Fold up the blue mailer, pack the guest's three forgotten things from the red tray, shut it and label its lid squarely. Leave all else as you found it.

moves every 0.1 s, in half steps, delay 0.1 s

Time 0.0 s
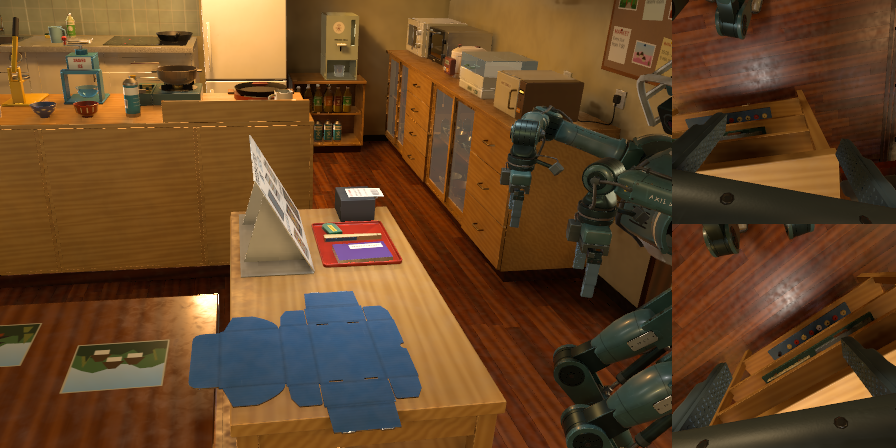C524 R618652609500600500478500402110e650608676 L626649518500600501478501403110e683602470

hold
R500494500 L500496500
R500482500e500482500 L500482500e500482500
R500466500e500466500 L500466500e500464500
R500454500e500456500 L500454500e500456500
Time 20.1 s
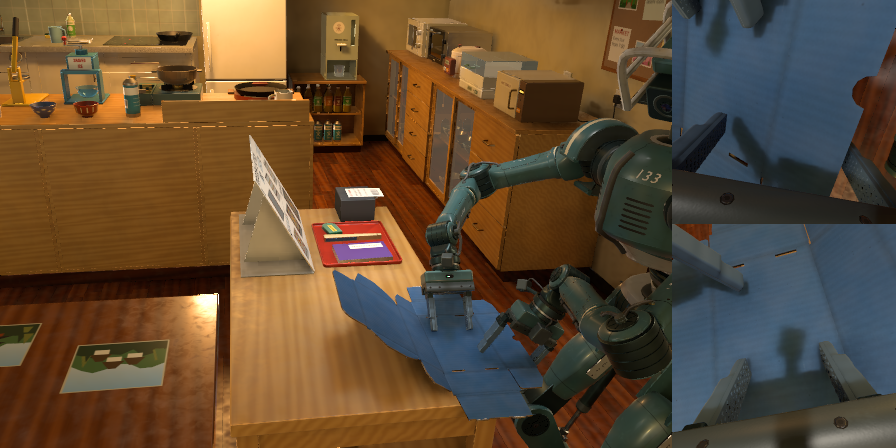C524 R570692540507577436401500488070e600640641 L593698521448585501585552510110e617636446

L492472499
L498460499501500498500
L496458498501500492500
L488460497505502485500
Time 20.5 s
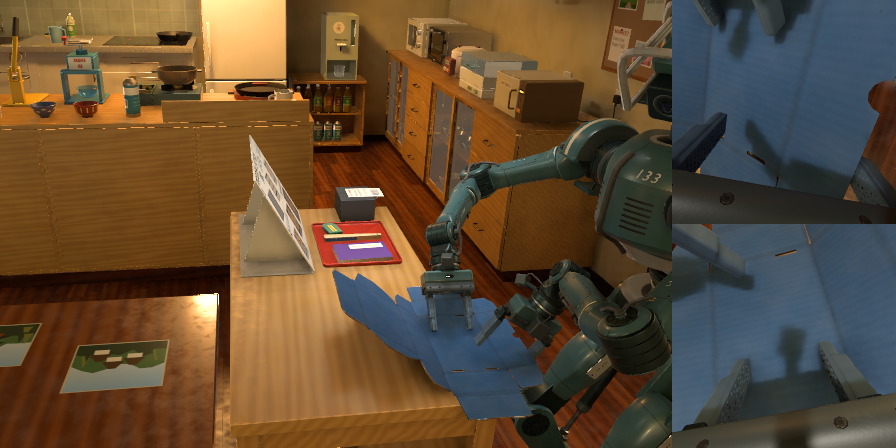C524 R570692540507577436401500488070e600640641 L591693521446584501584554510110e616634446

L481464498508502477500
L474472499512502468500
L470484500516504463500
R504526502504498500500 L467494501519504462500
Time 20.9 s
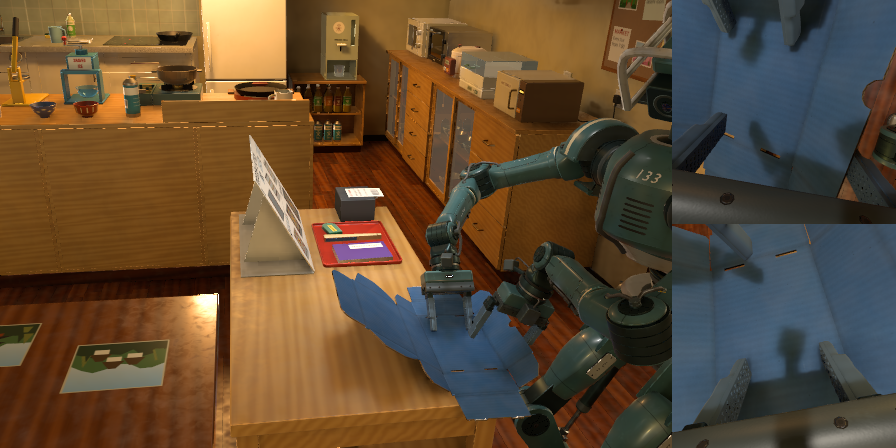C524 R570692540507576436401500489070e600640641 L588686520464593506593535511110e616627442

L465506500518502464500
L464516502516500468500
L472526503514500473500
L484536506507498484500
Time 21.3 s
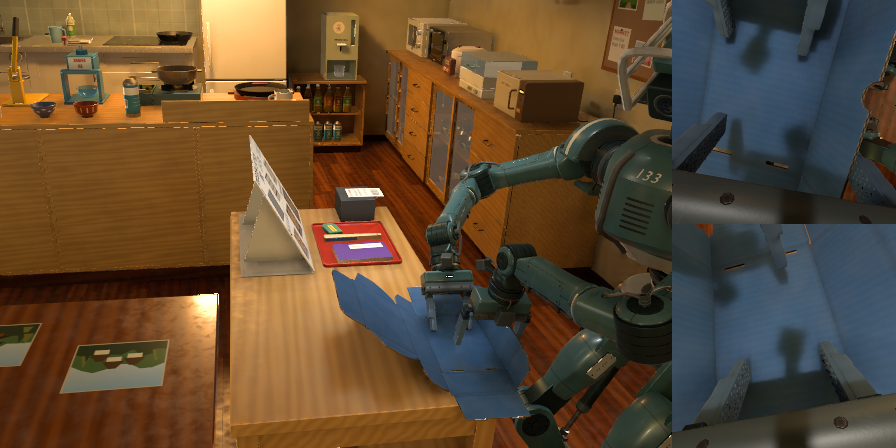C524 R570692540507577436401500489070e600640641 L583688521490598518599508511110e617625441

L500538504504498491500
L516530503502500495500
L521524498
L512522499498498499500
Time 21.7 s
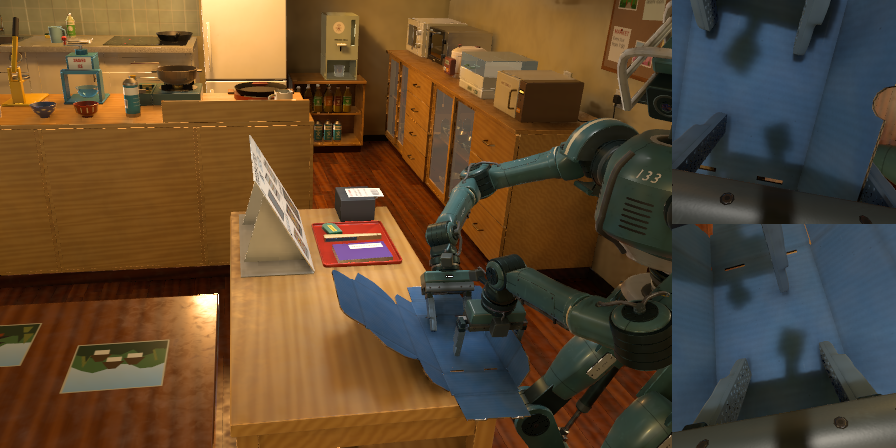C524 R570692540507576436401500489070e600640641 L585694522497598521599500511110e617629442

L501520498
L501520498
hold
L501518498501500494500
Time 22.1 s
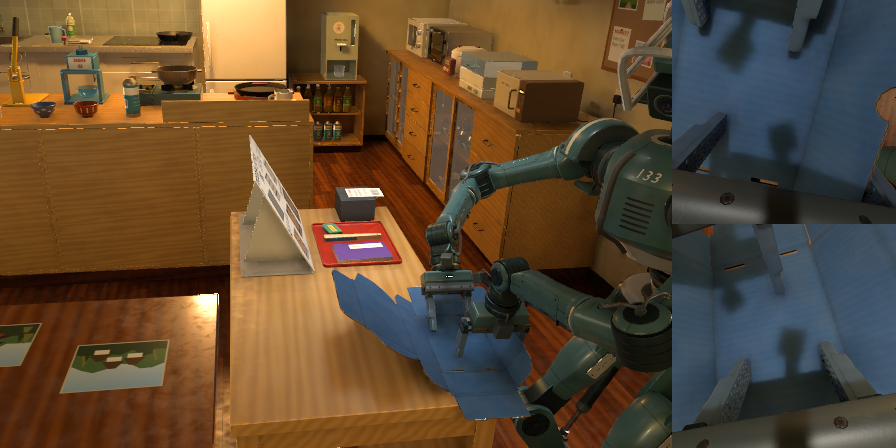C524 R570692540507577436401500489070e600640641 L585695522495598520599503512110e618630442

hold
hold
R494498533498498499460
R482472564492498499460
R468458587479498497460
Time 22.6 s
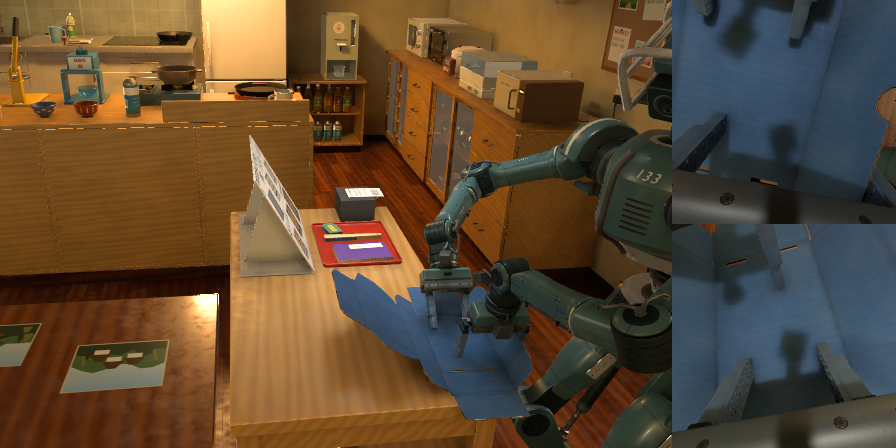C524 R569691544508575435401500488060e601639643 L585695522494598521599503512110e618630442

R462468595471496496460
R457480597469496495460
R452484588471496496463
R435496568477498497500
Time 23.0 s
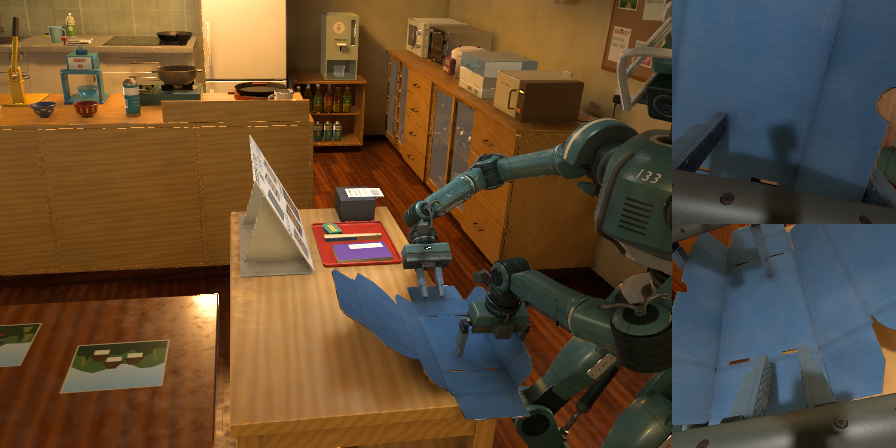C524 R561684564511560421401500486024e611638655 L585695522494598520599503512110e618630441

R416508546486498498500
R404518530
R399524516
R420530497
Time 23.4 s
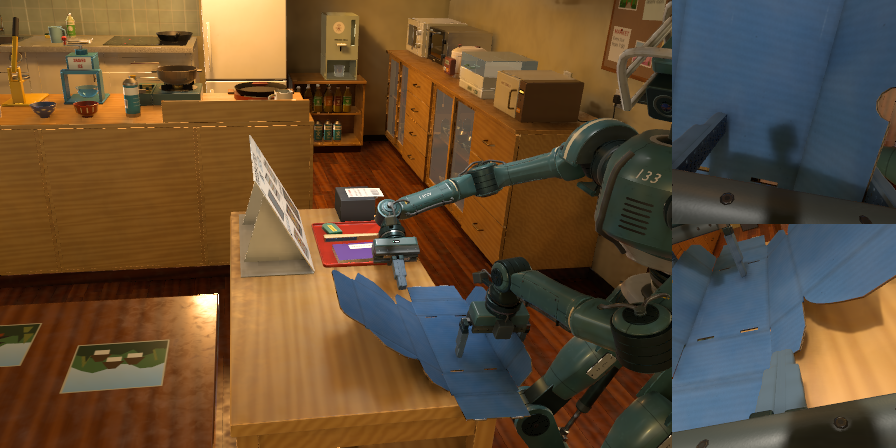C524 R543686574513552416401500485000e606641648 L585695522494598520599503512110e618630441

R450532480
R489524460
R521512448
R540492463
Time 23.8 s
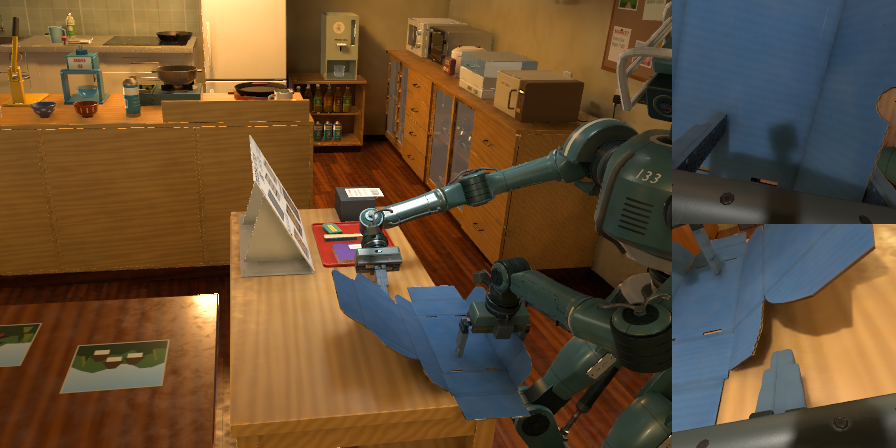C524 R536691569513553416401500485000e598643635 L585695522494598520599503512110e618630442

R547470488
R550460491
R551460479
R544468456
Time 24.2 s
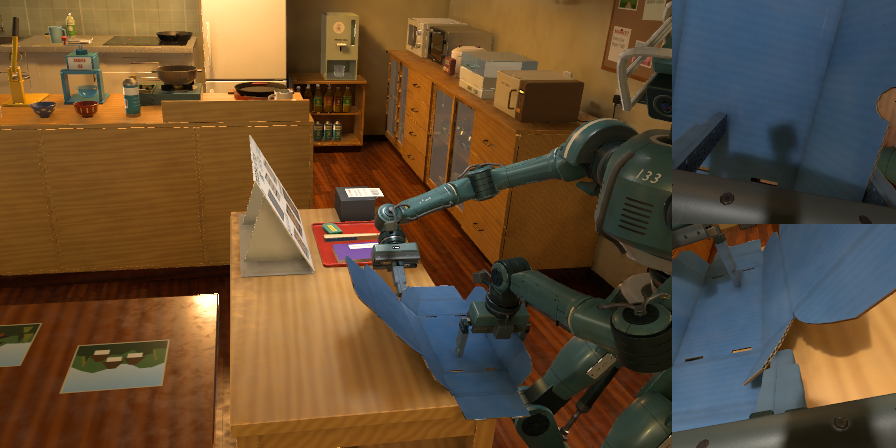C524 R546684564512553416401500485000e604642644 L585695522494598520599503512110e618630442

R535480441
R519496436
R506508442
R499512458
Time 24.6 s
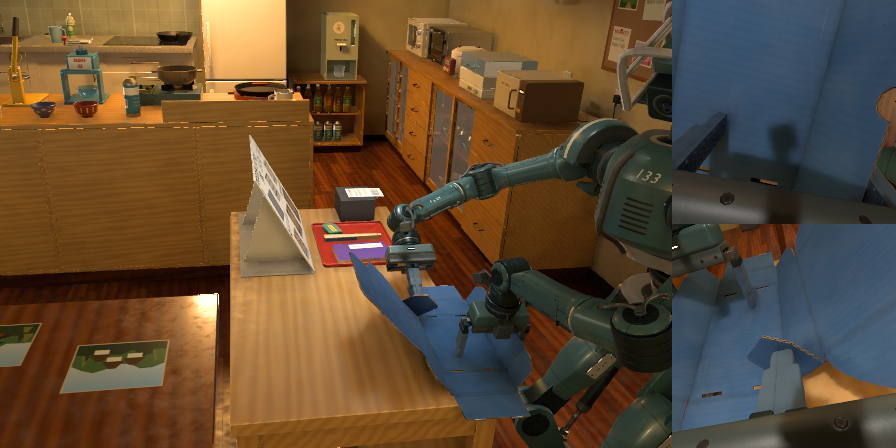C524 R553681552513553416401500485000e605642645 L585695522494598520599503512110e618630442

R495510481e490500487
R496506494
R497502501
R498494530
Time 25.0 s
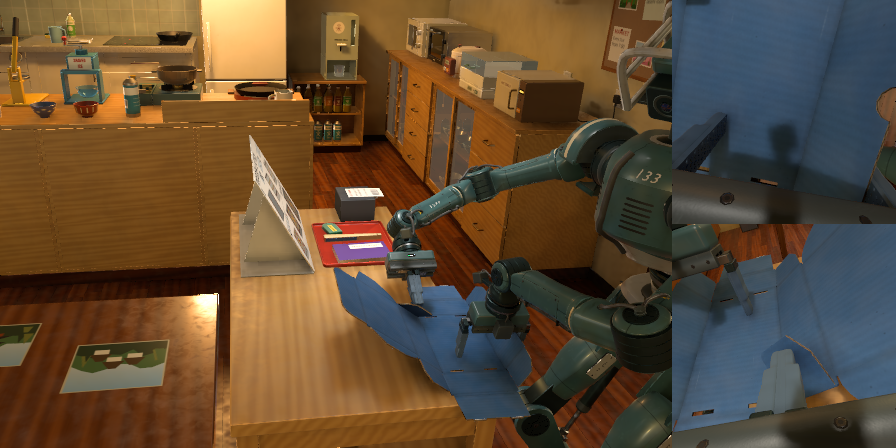C524 R552682548513553416401500485000e602642642 L585695522494598520599503512110e618630442

R498486558
R498490549
hold
hold
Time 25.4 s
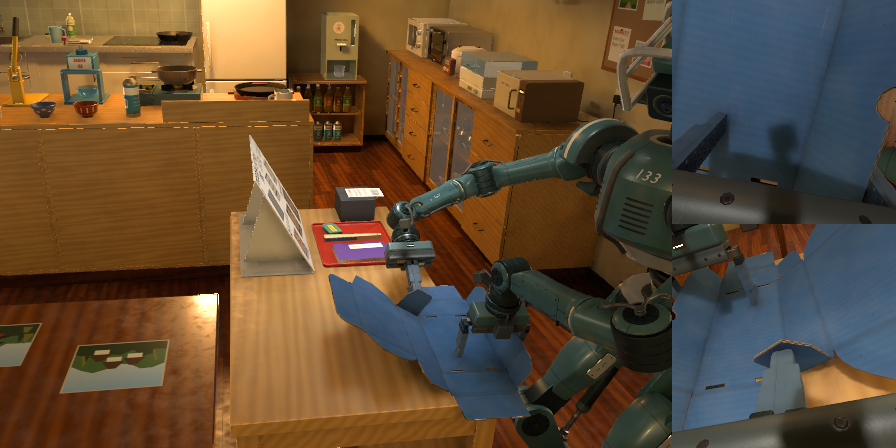C524 R552680557513553416401500485000e605640647 L585695522494598520599503512110e618630441

R498502499
hold
hold
R497502501
hold
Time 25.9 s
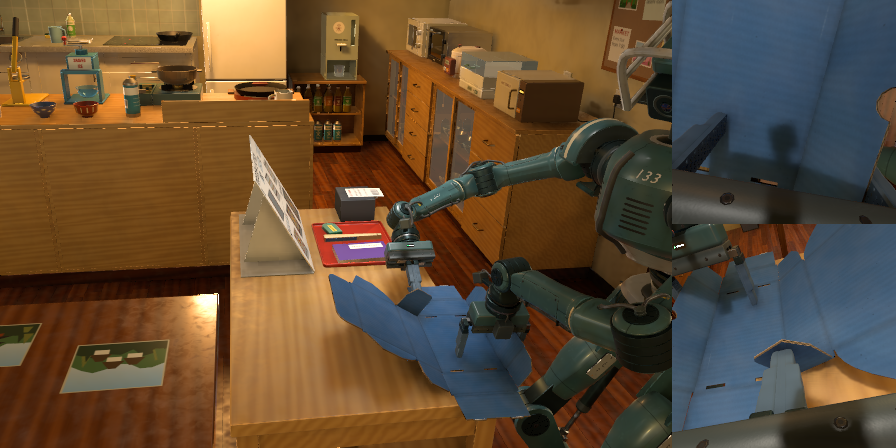C524 R552680557513553416401500485000e605641647 L585695522494598520599503512110e618630442

hold
R528496541
R562492578500502500500
R587496580
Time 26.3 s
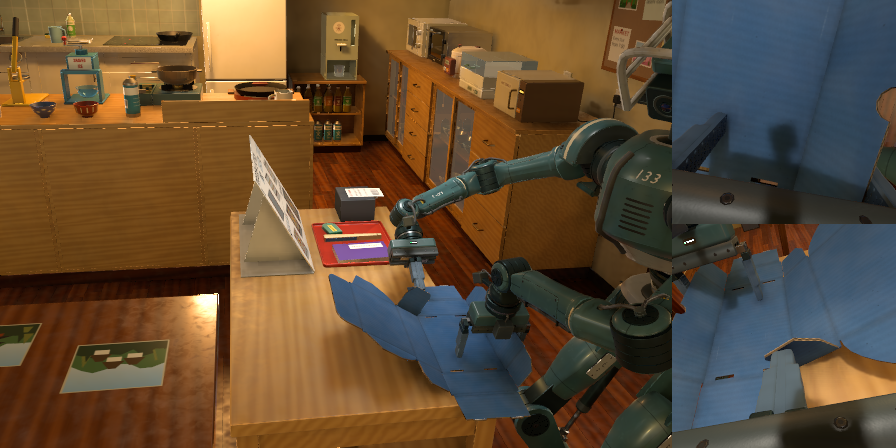C524 R557679563512553416401500485000e608640650 L585695522494598520599503512110e618630442

R600506562
R607518550
R610526544
R608532533
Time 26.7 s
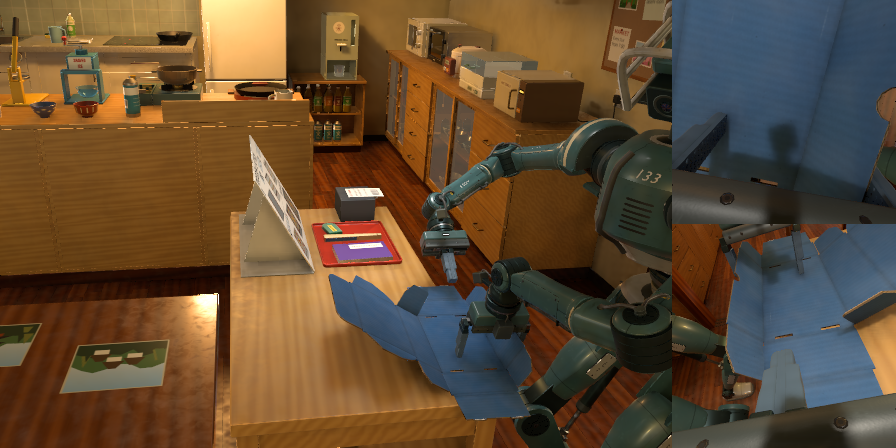C524 R579681576511553416401499486000e626632667 L585695522494598520599503512110e618630442

R600538511
R572544471
R535540441e481534483
R476508455
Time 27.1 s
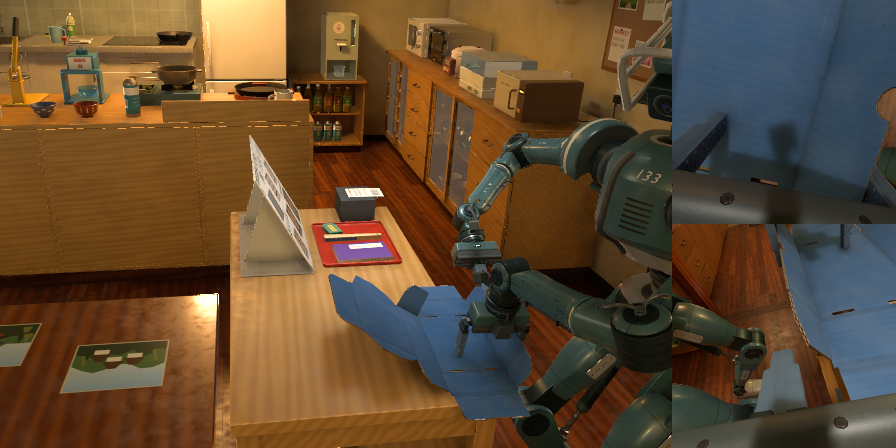C524 R598689574512553416401500486000e636627673 L585695522494598520599503512110e618630442

R432474485
R426464489
R438468472
R456474450
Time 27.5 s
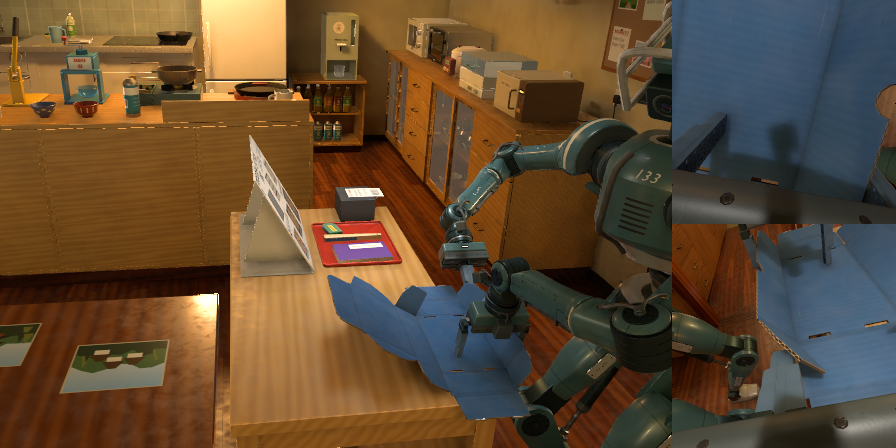C524 R586685569512553416401500486000e629633669 L585695522494598520599504512110e618630442

R474482436
R494494434
R507502444
R513506462
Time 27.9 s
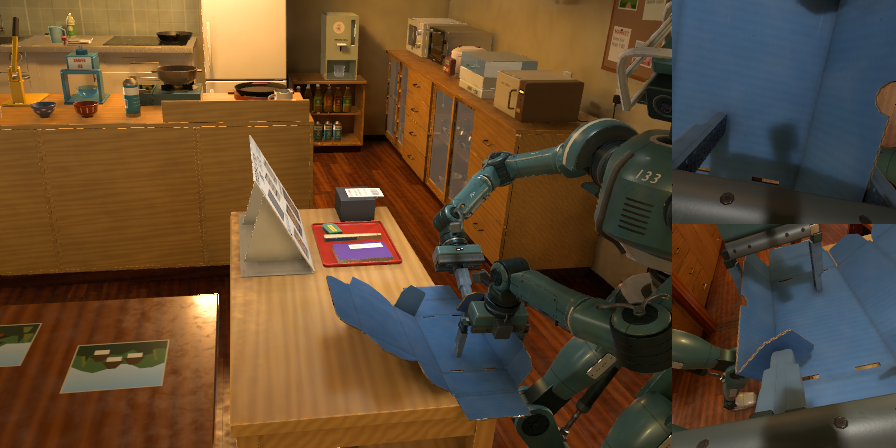C524 R582682556512553416401500486000e620637662 L585695522494598520599504512110e618630442

R512506479
hold
R499502502
R489498530
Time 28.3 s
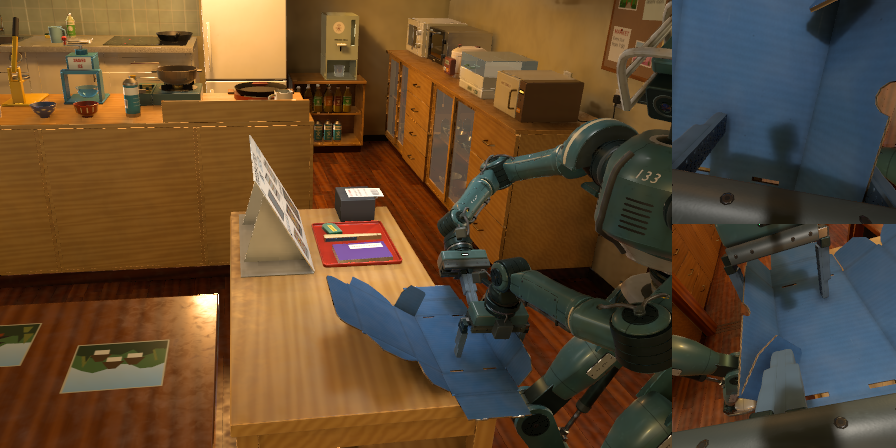C524 R584682552512553416401500486000e618639660 L585695522494598520599504512110e618630442

R480496565502500501500
R487498599510500502500
R499506620519500506500
R502516630527502514500
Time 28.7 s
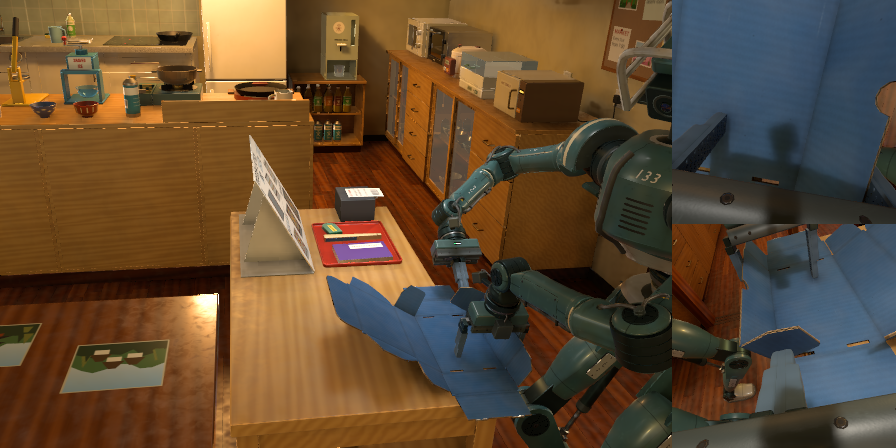C524 R582682569511557419401499486000e623634666 L585695522494598520599504512110e618630442

R495524631532504523500
R488530630535506529500
R485530622535506531500
R491520575522502520500
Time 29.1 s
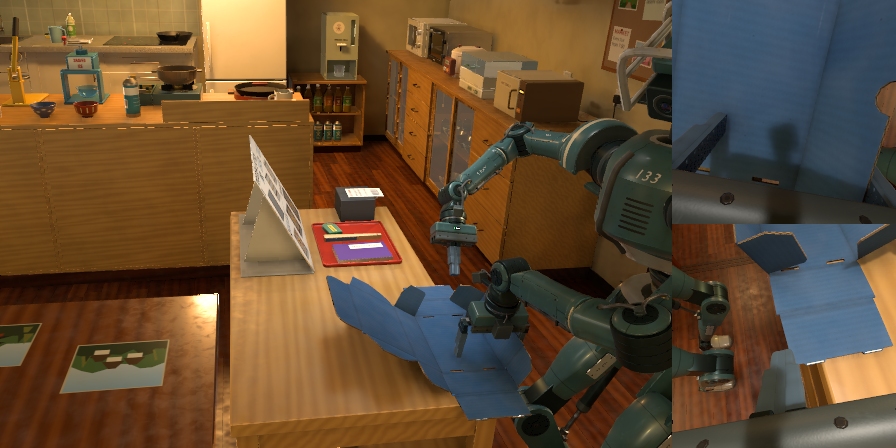C524 R580687597496576435402484488000e636620675 L585695522494598521599504512110e618630442

R495508526
hold
hold
hold
hold
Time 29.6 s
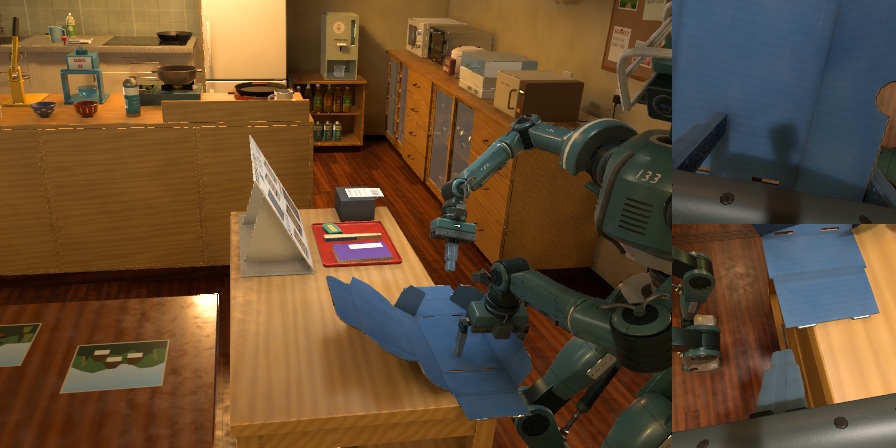C524 R580689604491579440403479487000e640615677 L585695522494598520599504512110e618630442

R499500497
hold
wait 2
R489520486500498500500
R479540473500494500500
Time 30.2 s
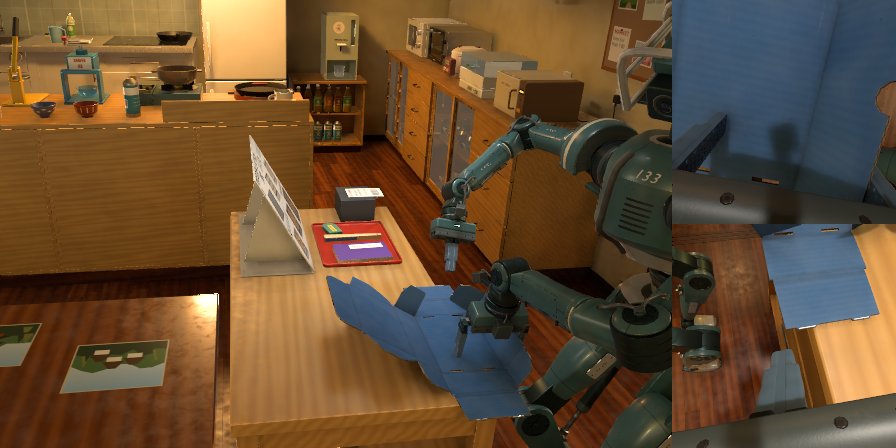C524 R580689603491579440403479487000e640615677 L585695522494598520599504512110e618630442

R481552463
R489552460e467540481
R493552462
R493540466500500500500
